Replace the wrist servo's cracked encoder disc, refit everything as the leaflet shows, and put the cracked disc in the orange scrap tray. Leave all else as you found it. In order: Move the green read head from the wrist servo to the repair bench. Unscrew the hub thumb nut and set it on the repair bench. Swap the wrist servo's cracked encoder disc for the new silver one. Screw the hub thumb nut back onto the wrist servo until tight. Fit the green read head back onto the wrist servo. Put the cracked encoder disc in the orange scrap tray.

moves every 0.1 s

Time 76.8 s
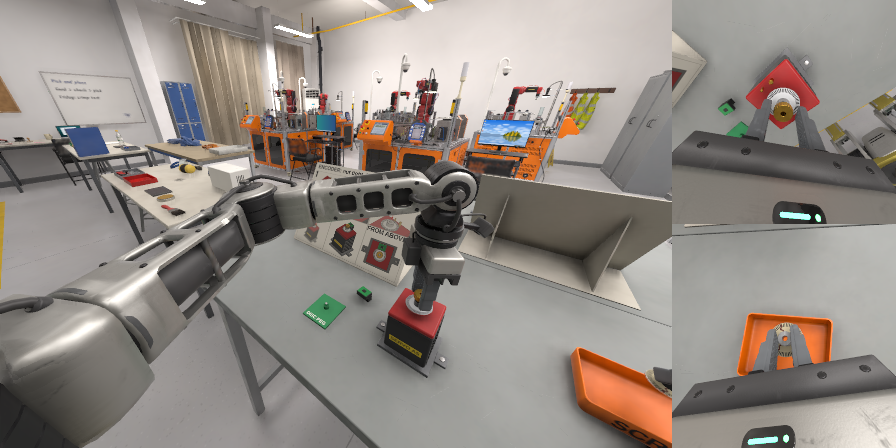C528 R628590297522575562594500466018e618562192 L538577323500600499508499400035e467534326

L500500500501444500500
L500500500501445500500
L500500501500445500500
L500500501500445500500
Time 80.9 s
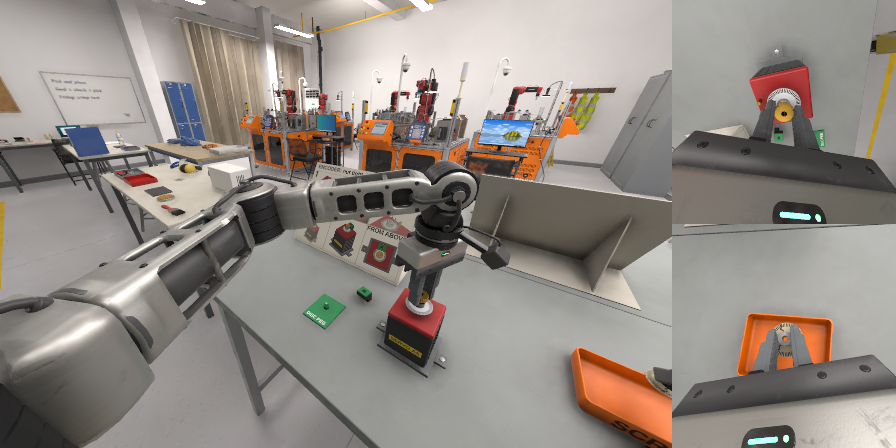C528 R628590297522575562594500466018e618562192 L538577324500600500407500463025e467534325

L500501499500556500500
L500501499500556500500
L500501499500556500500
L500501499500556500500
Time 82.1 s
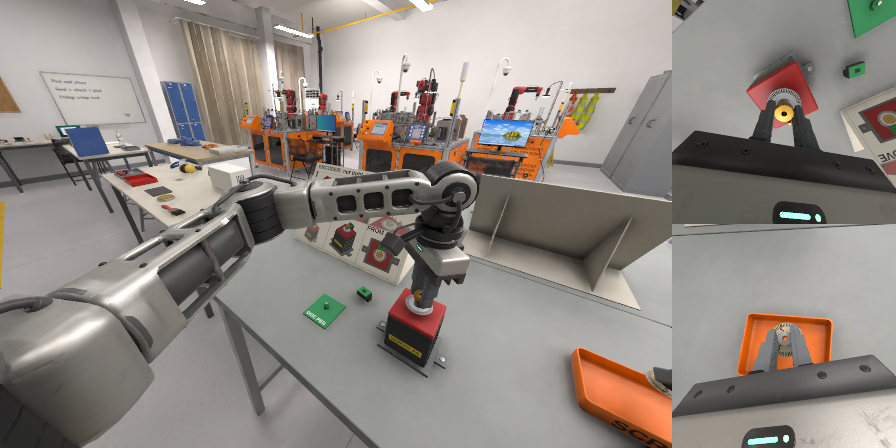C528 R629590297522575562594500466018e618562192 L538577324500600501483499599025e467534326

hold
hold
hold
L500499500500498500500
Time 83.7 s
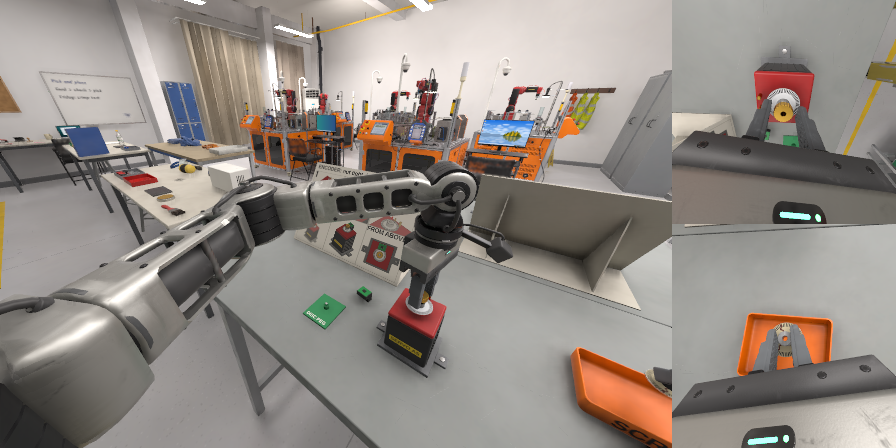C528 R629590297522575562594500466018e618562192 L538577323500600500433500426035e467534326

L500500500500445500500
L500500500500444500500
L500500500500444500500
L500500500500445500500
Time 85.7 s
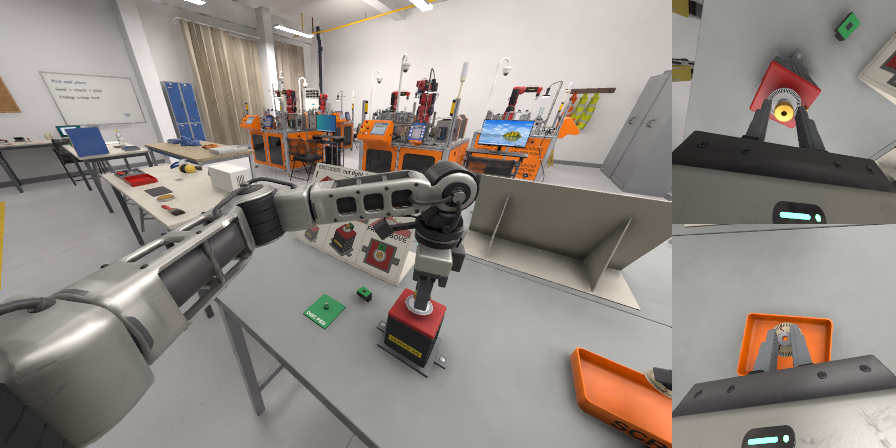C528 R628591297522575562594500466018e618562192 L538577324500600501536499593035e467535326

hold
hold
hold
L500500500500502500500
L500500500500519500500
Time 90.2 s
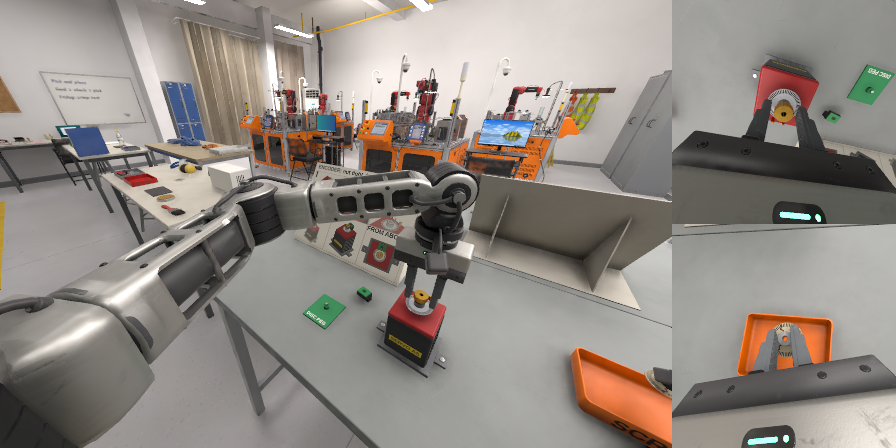C528 R629591297522575562594500466018e618562192 L538578324499600500418499557035e467534325

L500500500500445499500
L500500500500445500500
L500499500500444500500
L500500500500444500500
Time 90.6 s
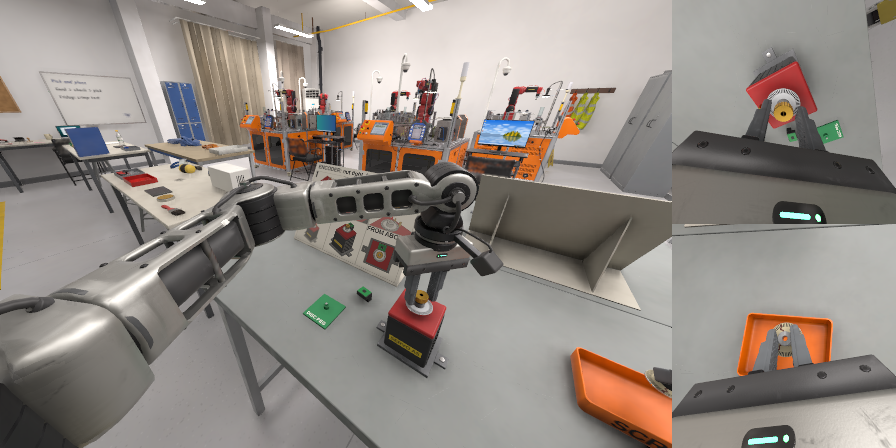C528 R629591297522575562594500466018e618562192 L538578324500600500405500469035e467534326

L500500500500445500500
L500500500500445500500
L500500500500445500500
L500500500500445500500
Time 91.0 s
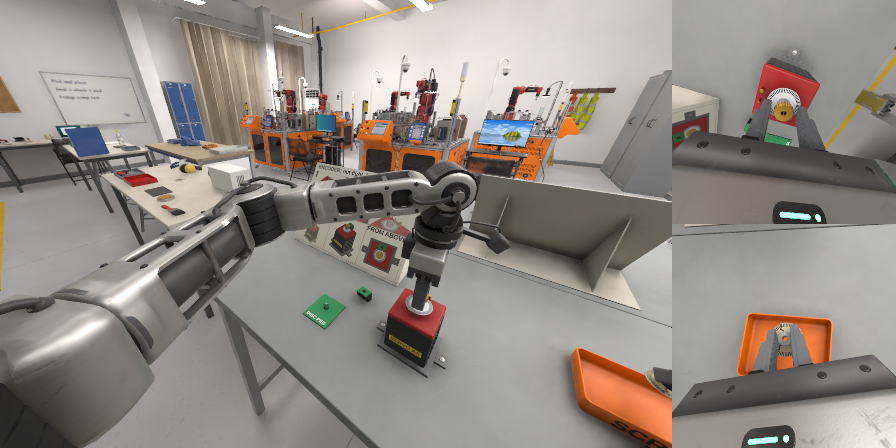C528 R628591297522575562594500466018e618562192 L538578324500600500458500409035e467535326

L500500500500444500500
L500500500500444500500e499498501
L500500500500445500500
L500499500500445500500
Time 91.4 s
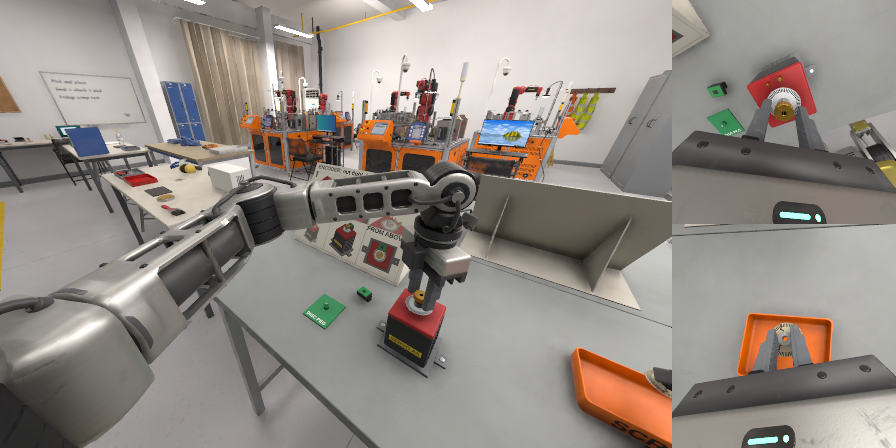C528 R628591297522575562594500466018e618562192 L538578324500600500538500407035e467534326

L500499500500445500500
L500500500500445500500
L500500500500444500500
L500500500500444500500
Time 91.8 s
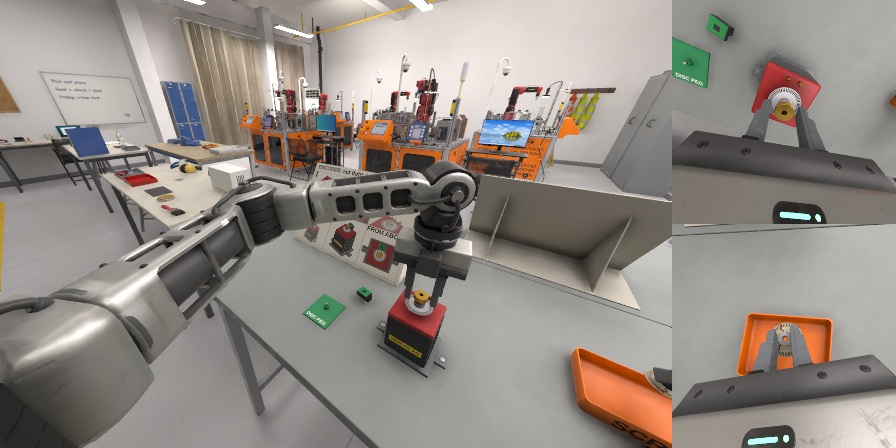C528 R629591297522575562594500466018e618562192 L538577324500600500593500464035e467535326

L500500500500445500500
L500500500500445500500
L500500500500445500500
L500500500500445500500
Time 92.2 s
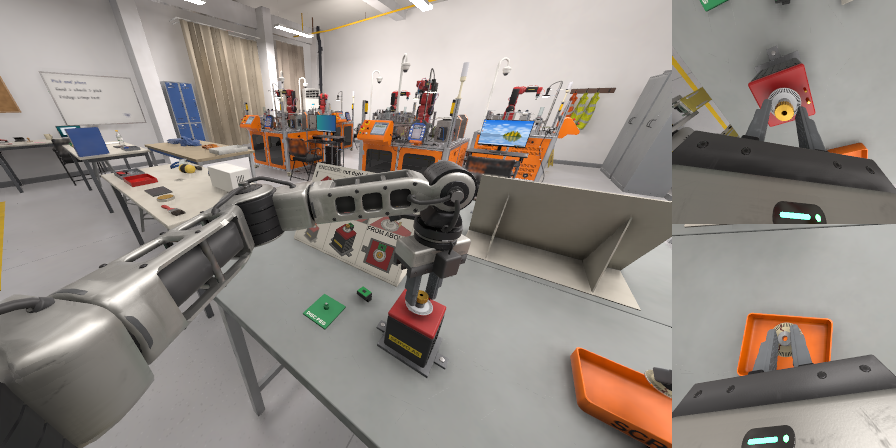C528 R628591297522575562594500466018e618562192 L538577324501600500590499544035e467535326

L500500500500444500500
L500500500500446500500
L500500499500463500500
L500500499500485500500
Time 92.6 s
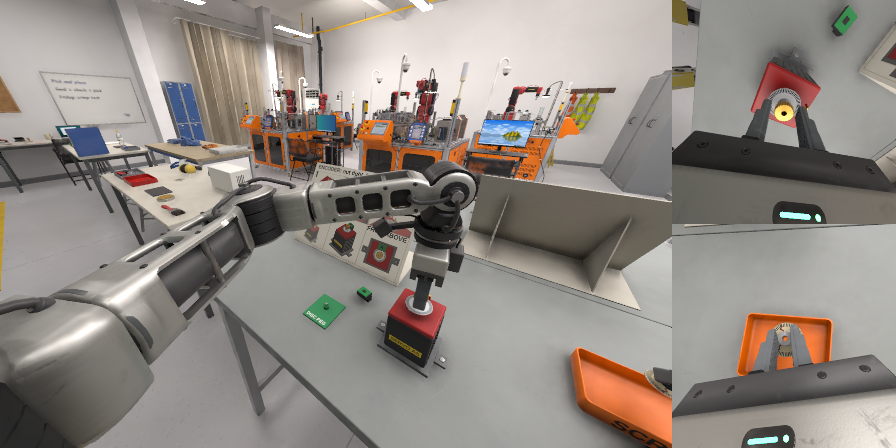C528 R629591297522575562594500466018e618562192 L538577324500600501539499592035e467535326

hold
L500500500500500500465
hold
hold
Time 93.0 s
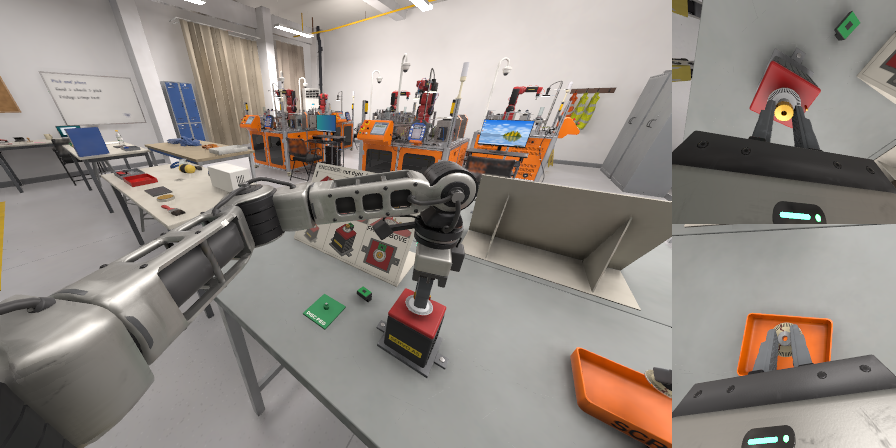C528 R628591297522575562594500466018e618562191 L538577324501600501536499593025e467535326

hold
L500500499499502501500
L500500499499519501500
L500500499500540500500
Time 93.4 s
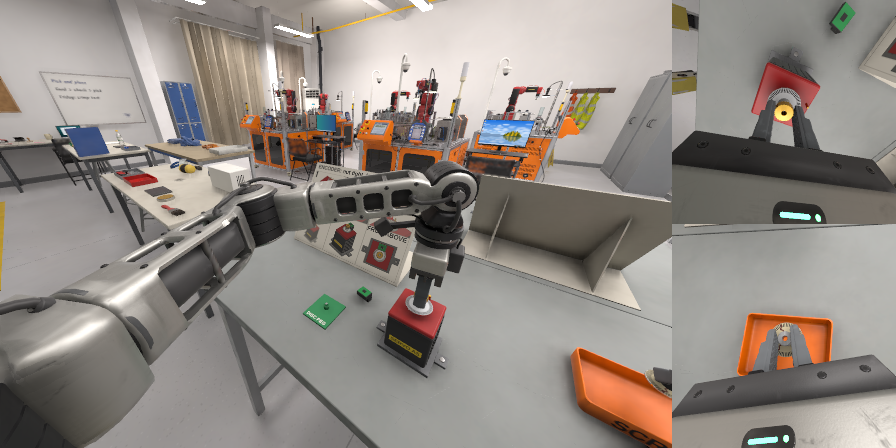C528 R629591297522575562594500466018e618562191 L538577324500600501553499585025e467535325

L500500499500552500500
L500500499500555500500
L500500499500556500500
L500500499500556500500
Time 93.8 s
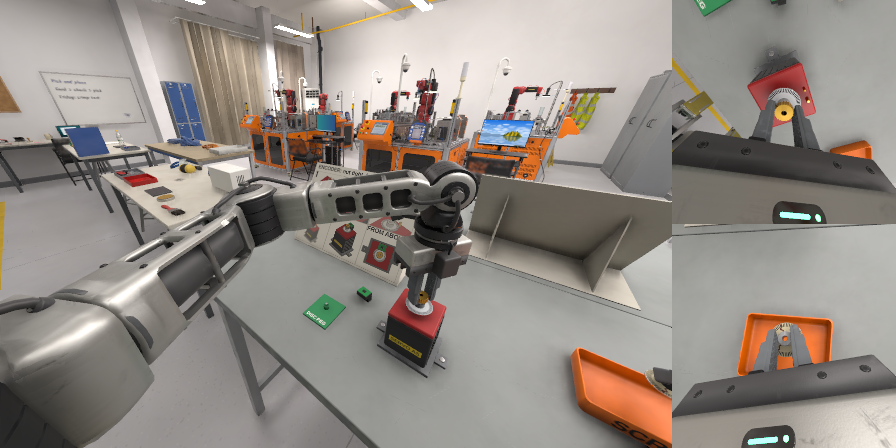C528 R628591297522575562594500466018e618562191 L538577324501600500598499520025e467535325

L500500499500556500500
L500500499500556500500
L500501499500556500500
L500501499500556500500
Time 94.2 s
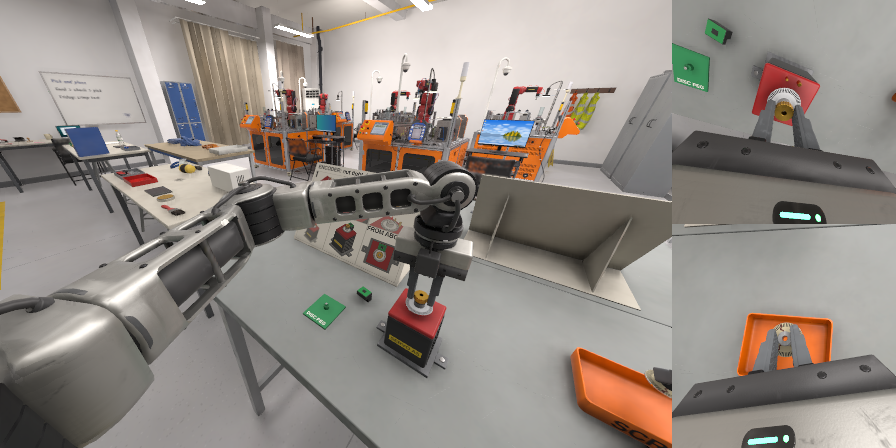C528 R629591297522575562594500466018e618562191 L538577324501600500582499442025e467535326

L500501499500556500500
L500501499500556500500
L500501499500556500500
L500501499500556500500
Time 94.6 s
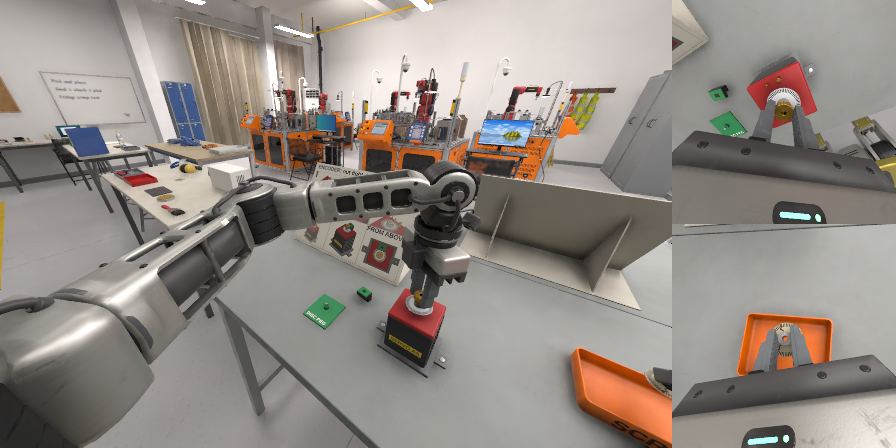C528 R629591297522575562594500466018e618562192 L538577324500600499514499401025e467534326

L500501499500556500500
L500501499500556500500
L500501500500556500500
L500501500500556500500
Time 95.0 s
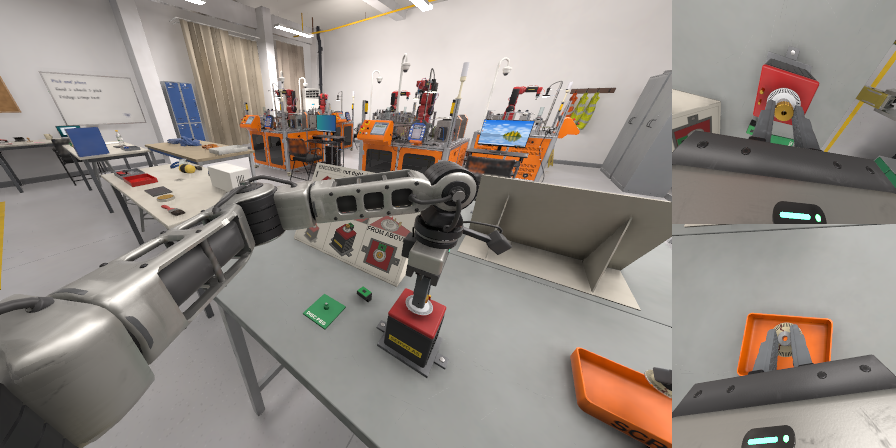C528 R629591297522575562594500466018e618562192 L538577324500600499437499422025e467534325

L500501500500556500500
L500501500500556500500
L500501500500556500500
L500501500500555500500
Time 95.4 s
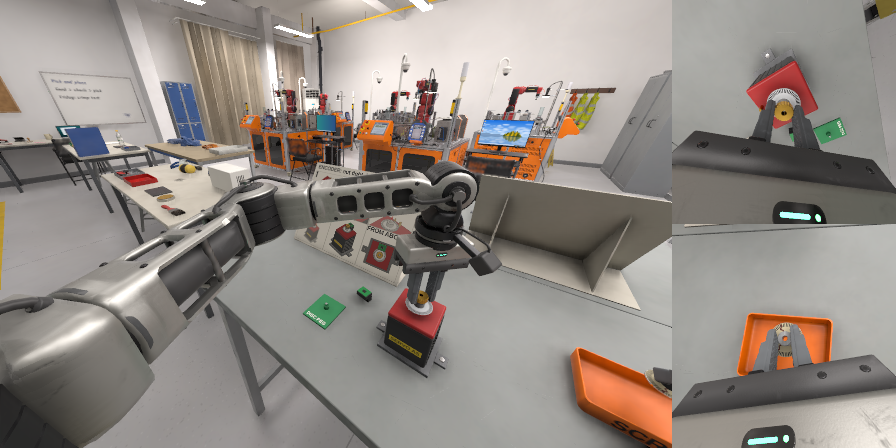C528 R628591297522575562594500466018e618562192 L538578324499600500400499493025e467534326

L500501500500555500500
L500501500500556500500
L500501500500556500500
L500501500500556500500
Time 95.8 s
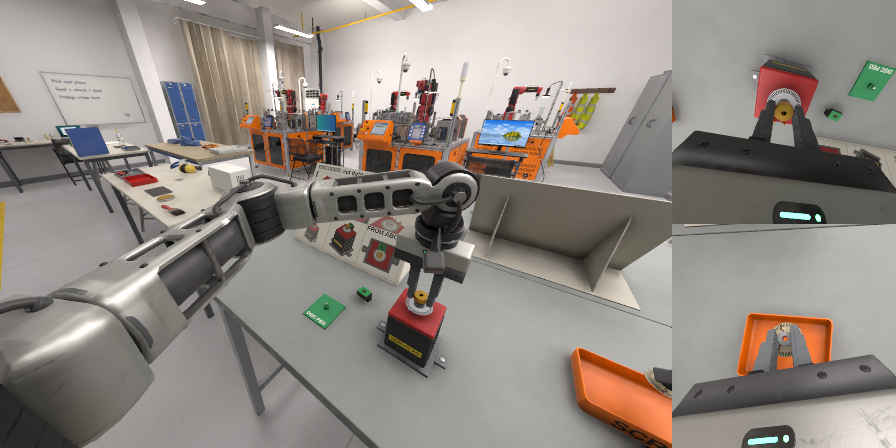C528 R629591297522575562594500466018e618562192 L538578324499600500427499568025e467534325

L500501500500556500500
L500501500500554500500
L500501500500537500500
L500501500500516500500
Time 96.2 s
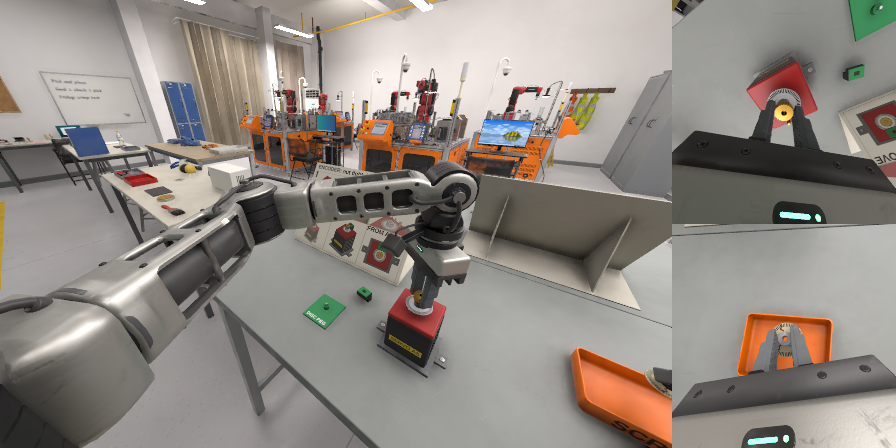C528 R629591297522575562594500466018e618562192 L538578324500600501482499598025e467534326

hold
hold
L500501499500499500510
hold
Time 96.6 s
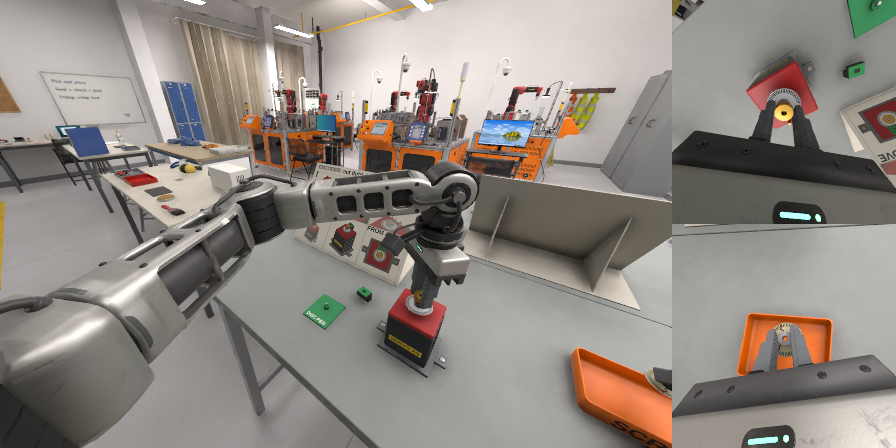C528 R629591297522575562594500466018e618562192 L538578323500600500483500598035e467534325

hold
L500500501
L500500501500499500500
L500500501500482500500
L500500500500460500500
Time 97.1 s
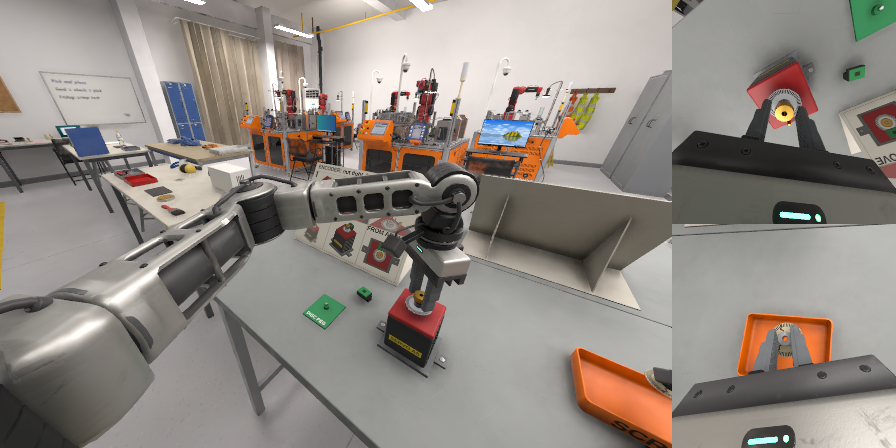C528 R629591297522575562594500466018e618562192 L538578324500600500473500596035e467534325

L500499500500447500500
L500499500500445500500
L500500500500445499500
L500500500500445499500
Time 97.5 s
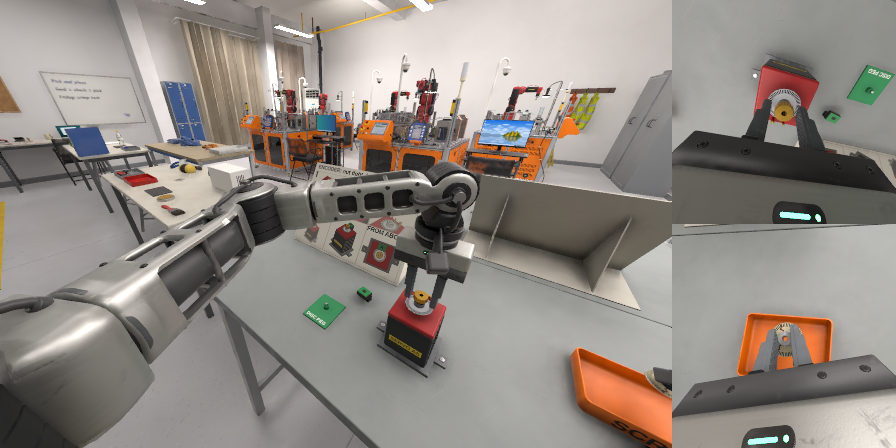C528 R629591297522575562594500466018e618562192 L538578323500600500412500548035e467534326

L500500500500444500500
L500500500500444500500
L500500500500445500500
L500500500500445500500
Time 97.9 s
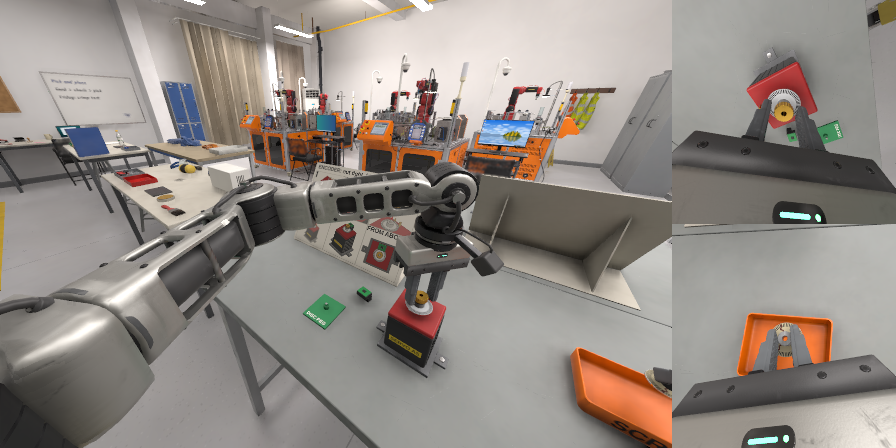C528 R628591297522575562594500466018e618562192 L538578324500600500405500468035e467534326

L500500500500444500500
L500500500500444500500
L500500500500445500500
L500500500500445500500
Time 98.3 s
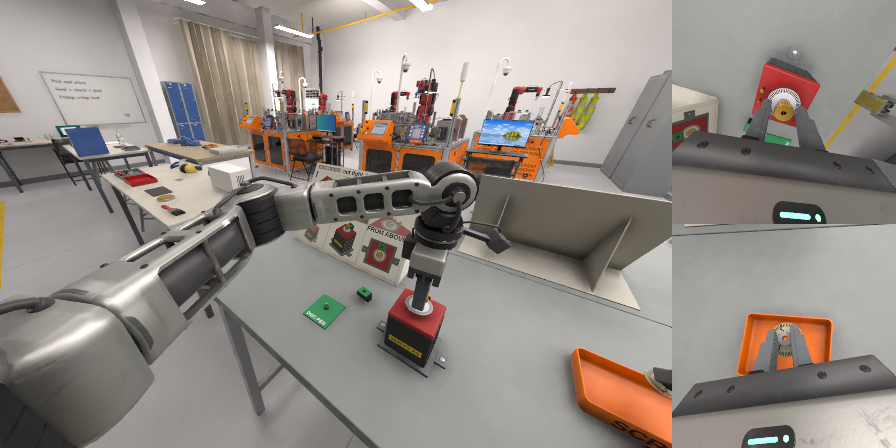C528 R628591297522575562594500466018e618562192 L538578324500600500459500409035e467535326

L500500500500445500500
L500500500500445500500
L500501500500445500500
L500501500500444500500e499498501
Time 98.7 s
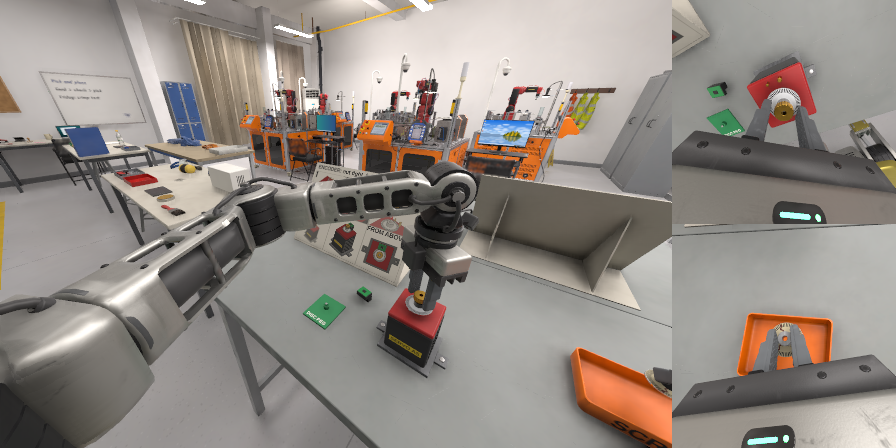C528 R628591297522575562594500466018e618562192 L538578324500600500538500407035e467535325

L500500500500444500500
L500499500500445500500
R500500500 L500499500500445500500
L500500500500445500500
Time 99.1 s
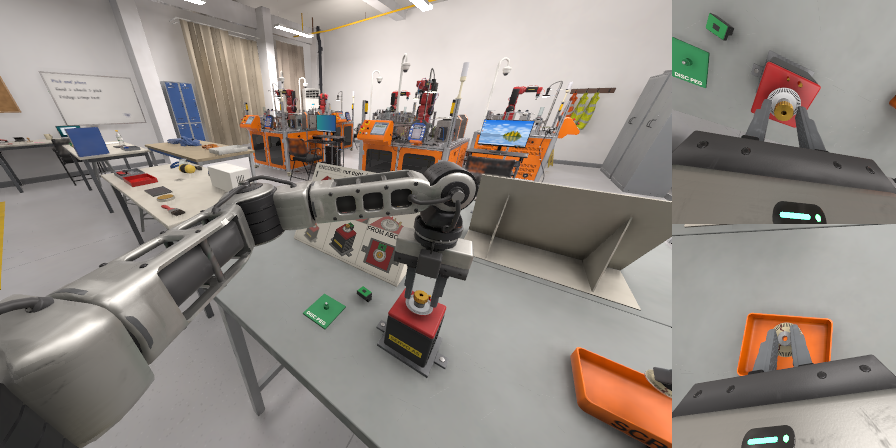C528 R628590297522575562594500466018e618562192 L538578324500600499594500465035e467534326

L500500500500444500500
L500500500500444500500
L500500500500445500500
L500500500500445500500
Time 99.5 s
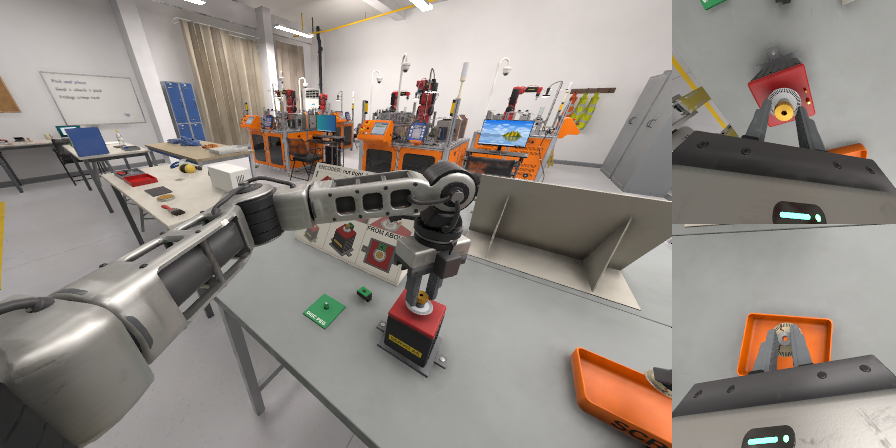C528 R629590297522575562594500466018e618562192 L538578324501600500594499535035e467535326

L500500500500445500500
L500500500500446500500
L500501500500463500500
L500501499500485500500
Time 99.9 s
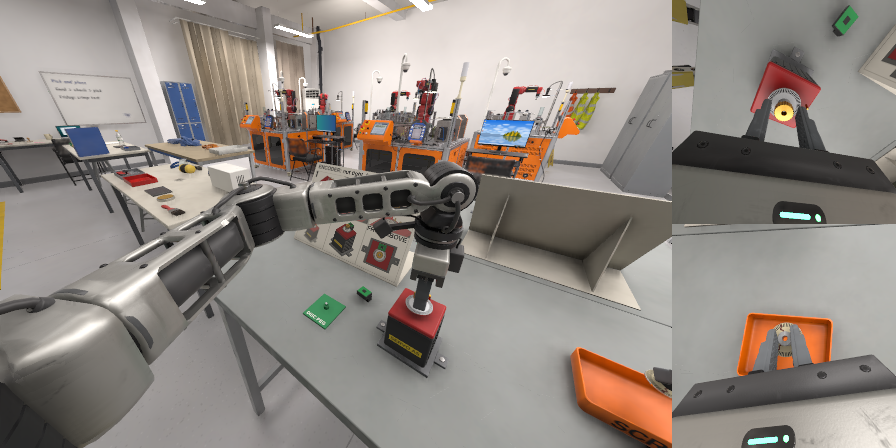C528 R629591297522575562594500466018e618562192 L538578324501600501538499592035e467535326

hold
L500500500500500500465
hold
hold
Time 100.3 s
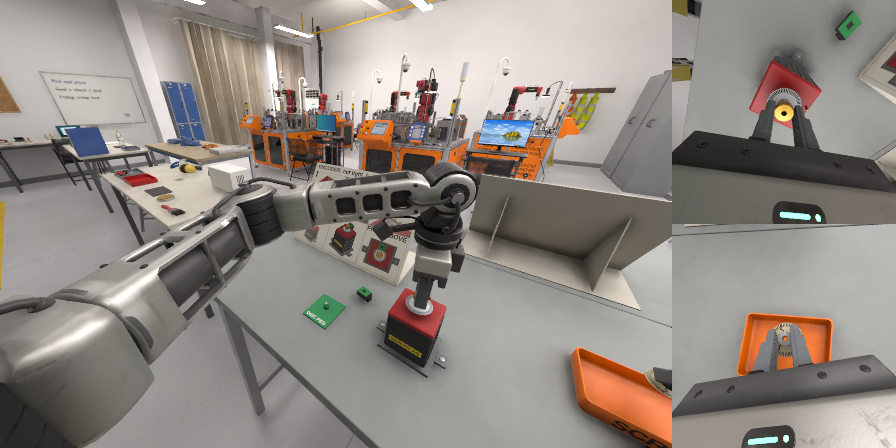C528 R628591297522575562594500466018e618562192 L538578324501600501536499593025e467535326

hold
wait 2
L499500500499522501500
L499500500500544501500
L500500500500553500500
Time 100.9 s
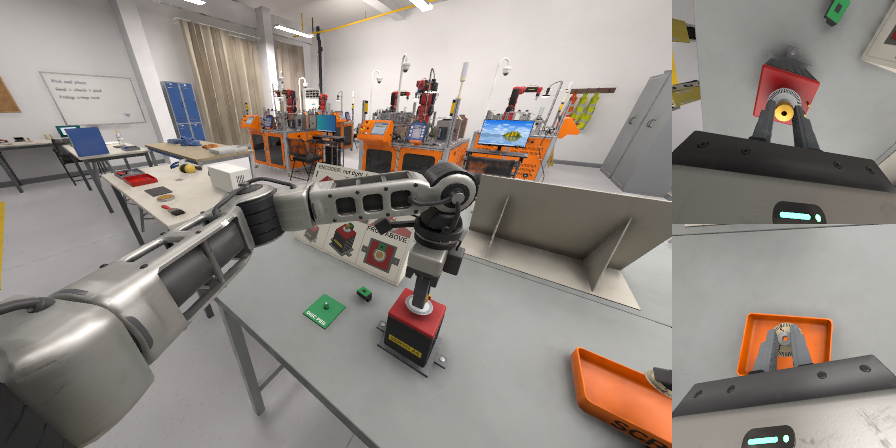C528 R629591297522575562594500466018e618562192 L538578324500600500563499578025e467535326

L500500500500554500500
L500500500500555500500
L500500500500554500500
L500500500500554500500
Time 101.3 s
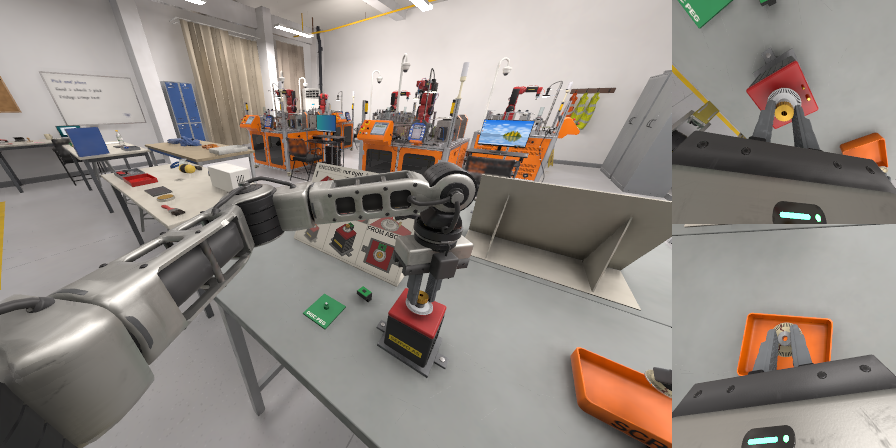C528 R629591297522575562594500466018e618562192 L538578324501600500600499509025e467535326

L500500500500554500500
L500500500500554500500
L500500500500554500500
L500500500500555500500
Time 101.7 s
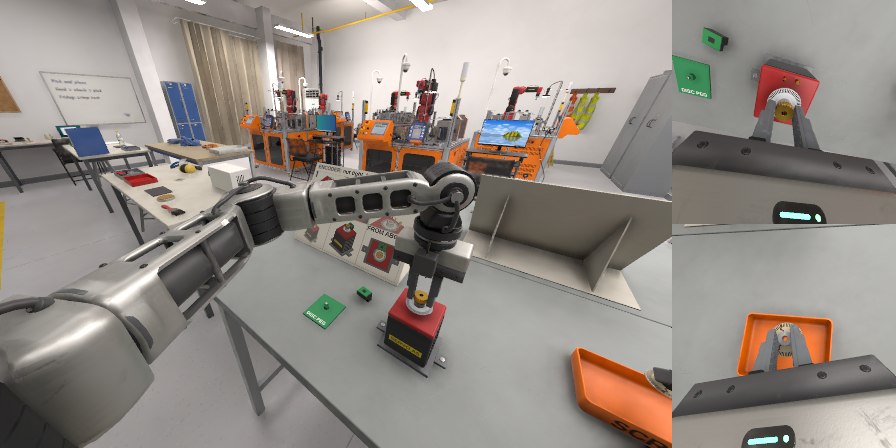C528 R629591297522575562594500466018e618562192 L538578324500600499576499435025e467535326

L500500500500553500500
L500500500500543500500
L500500499500533500500
L500500499500528500500
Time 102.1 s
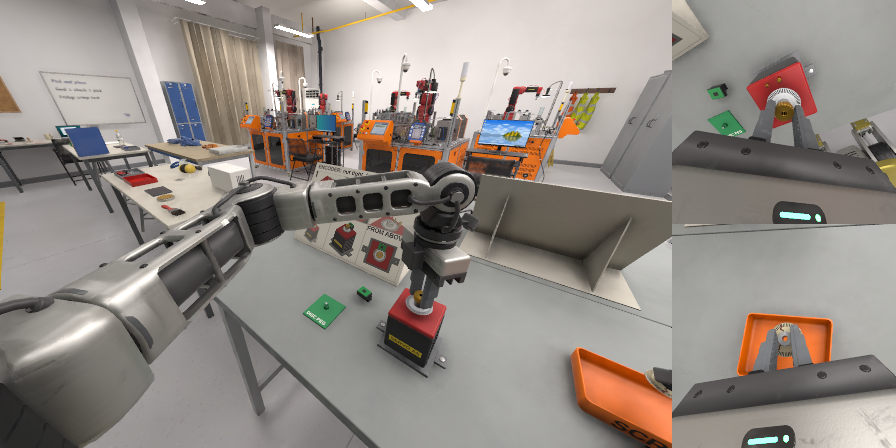C528 R629591297522575562594500466018e618562192 L538578324500600499521499402025e467535326

L500500499500527500500
L500500499500527500500
L500500499500527500500
L500500499500528500500
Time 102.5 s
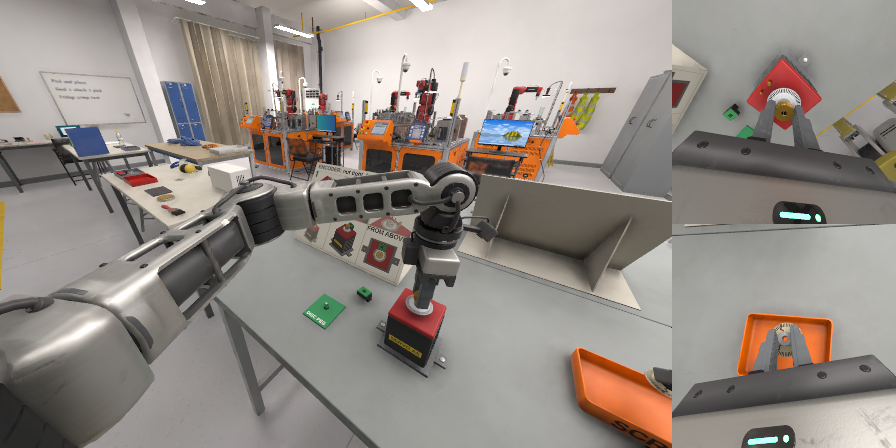C528 R628591297522575562594500466018e618562192 L538578324500600500482500402025e467534325

L500500499500526500500
L501500499500517500500
hold
hold
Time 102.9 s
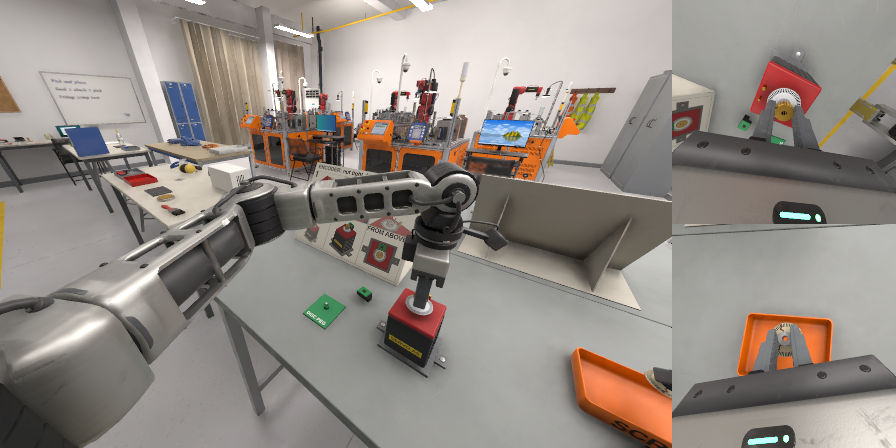C528 R629591297522575562594500466018e618562192 L538578324499600500459500409024e467534325

L500500499
L500500499500502500500
L500500499500508500500
L500500499500514500500
L500500499500511500500
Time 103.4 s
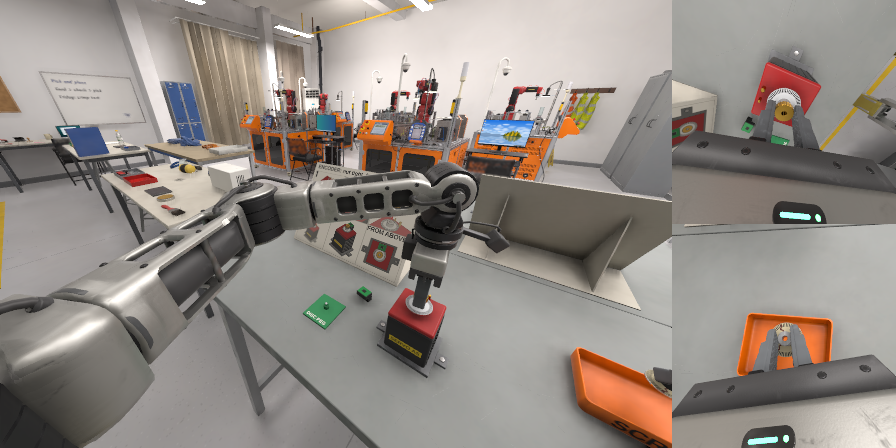C528 R628591297522575562594500466018e618562192 L538578324499600500451500413024e467534325

hold
hold
L500500499499509500500
L500500499499515500500
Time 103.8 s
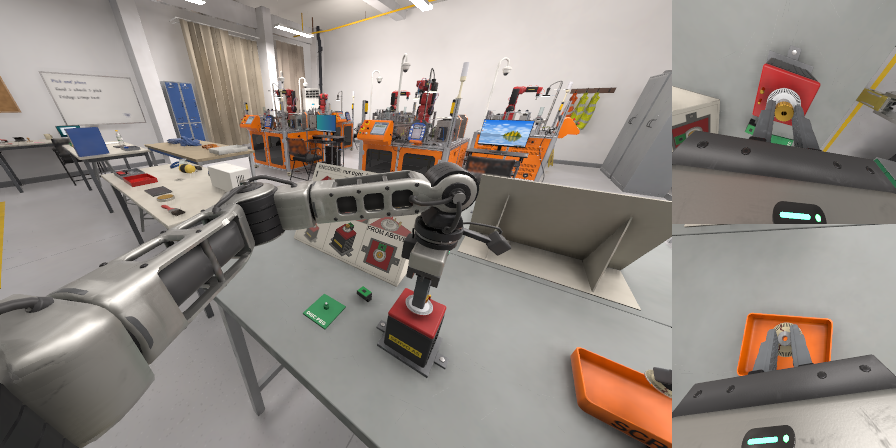C528 R628591297522575562594500466018e618562191 L538578324499600500445500417024e467534325

L500500499500512500500
L500500499500506500500
hold
hold
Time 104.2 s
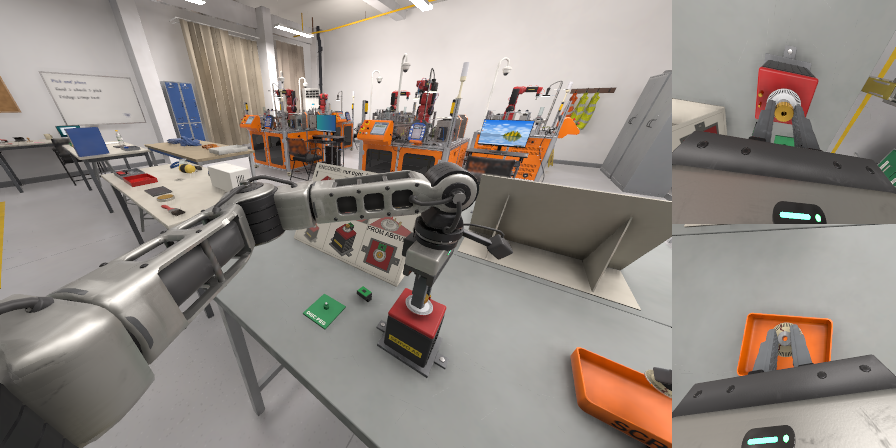C528 R628591297522575562594500466018e618562191 L538578324500600500437500423025e467534325

L500500500500501500515
hold
hold
L499500500
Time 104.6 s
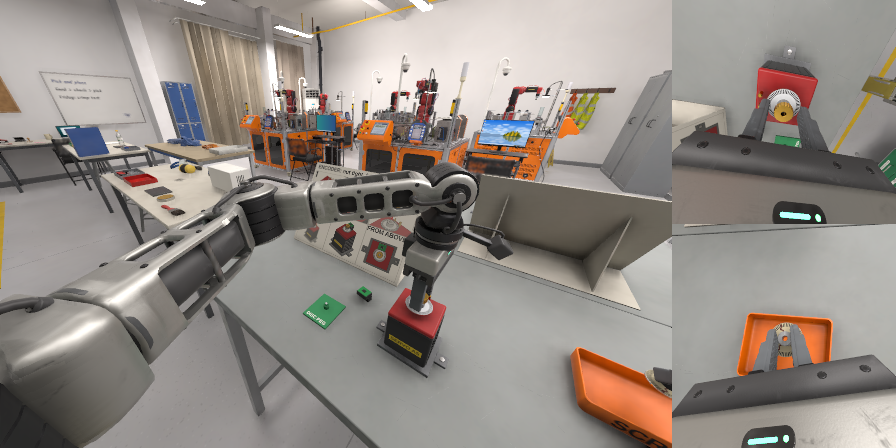C528 R628591297522575562594500466018e618562192 L538578324500600500436500423040e467534326

L499499500
L500495500
L500491501500498499500
L498486504500495497500
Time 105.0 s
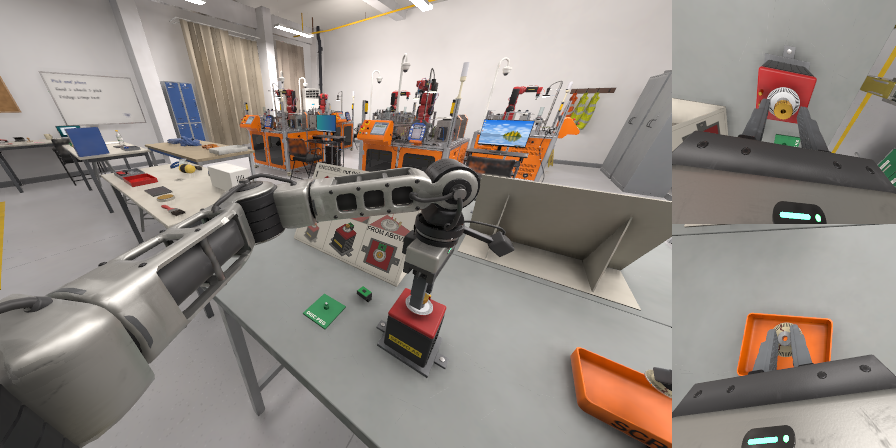C528 R629591297522575562594500466018e618562192 L538576323500600500437500423040e467533326

L496483507500492495500
L493486511500488493500
L491491515500485492500
L488496518500483491500
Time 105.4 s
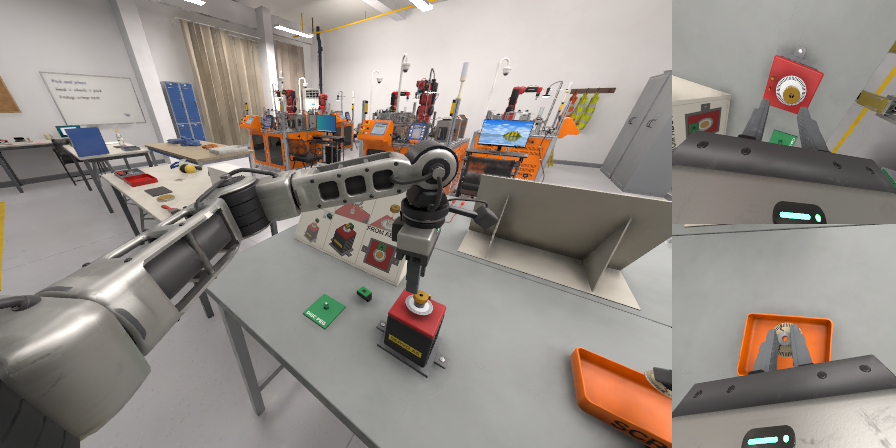C528 R628591297522575562594500466018e618562192 L535570328510600501451506413040e460532327

L488499519500483491500
L488501519500483491500
L488503519500483491500
L488505519500484490500
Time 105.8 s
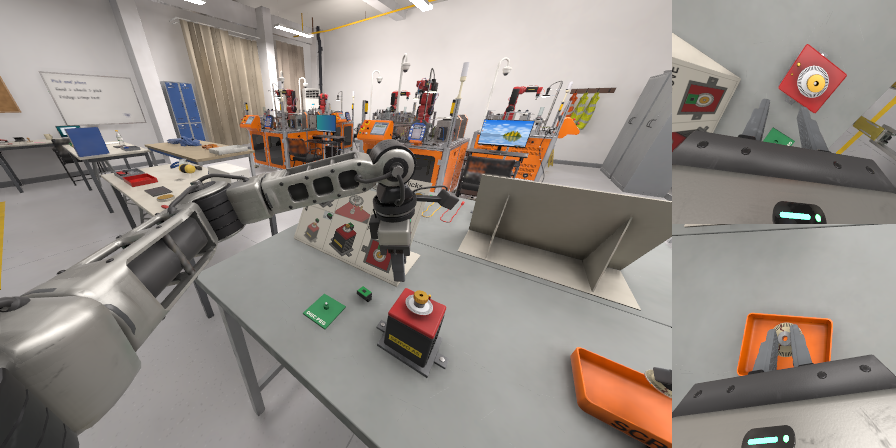C528 R628591297522575562594500466018e618562192 L531570335521598505472510404040e448535327

L488506519500484490518
L489508518500483491500
L490510517500483491500
L490511517500484491500
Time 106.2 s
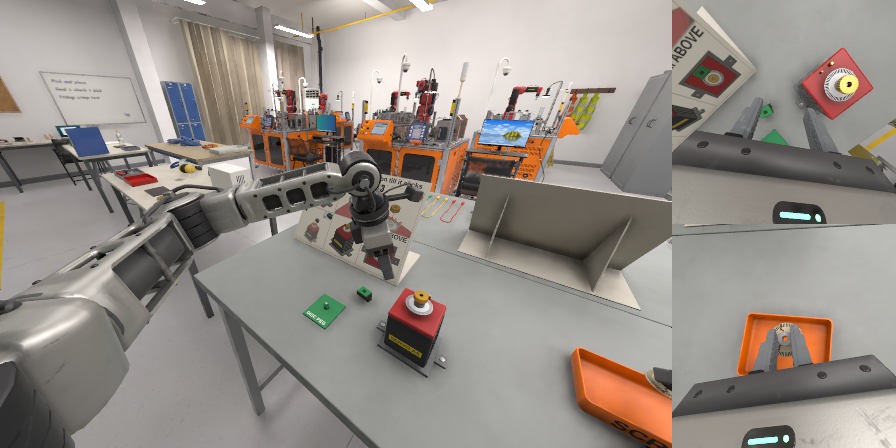C528 R629591297522575562594500466018e618562192 L525574344534593513502513401058e437539326

L490512517500484491500
L491515515500483491500
L492517514501483491500
L493518512501483490500
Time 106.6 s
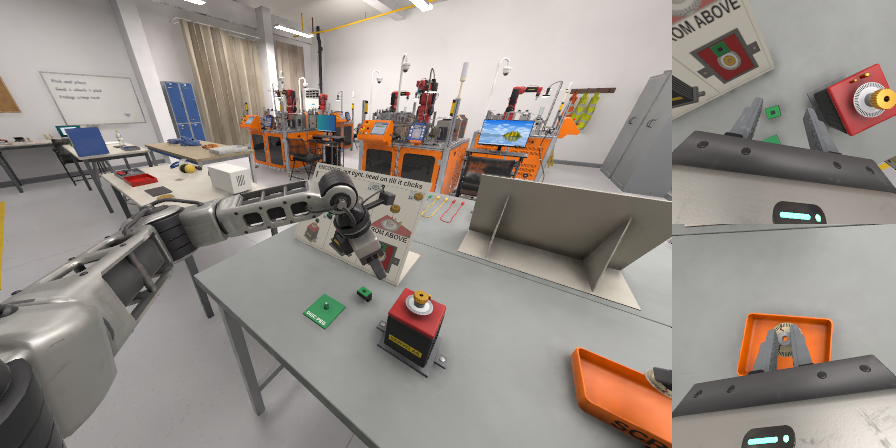C528 R629591297522575562594500466018e618562192 L521580351542588523528511405058e429544323

L493519511500483490500
L495520509500484491500
L496520507500484491500
L497520506500484491500
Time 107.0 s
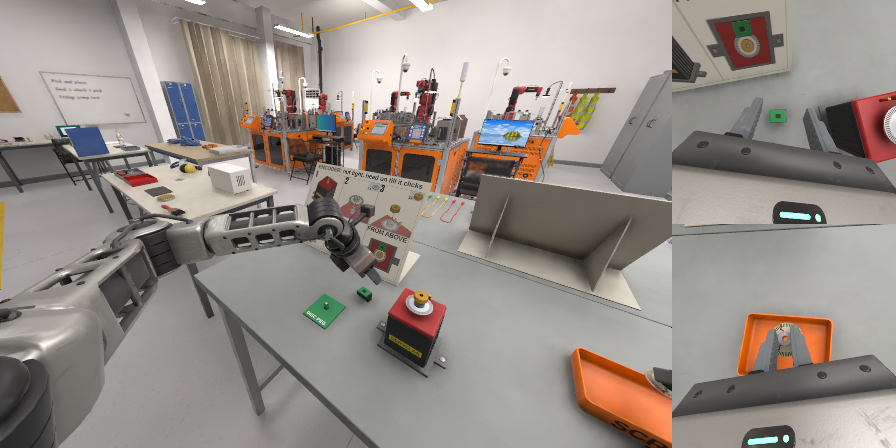C528 R629591297522575562594500466018e618562192 L519588355547582534552506415058e423549320

L499519504500485492500e495508496
L499515503500489494500
L500509502500493496500
L500505501500496498500
